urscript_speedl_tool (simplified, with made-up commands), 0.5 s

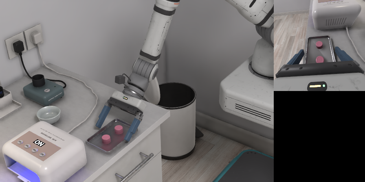R -125 880 1148, -49 62 -61, -78 0 62, 110. Camera 1656, -3 54 84, 100 6 0

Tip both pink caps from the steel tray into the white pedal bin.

speedl(in_tool([-0.006, 0.001, 0.010, 0.00, 0.00, 0.00]), a=5)
rq_move(1)
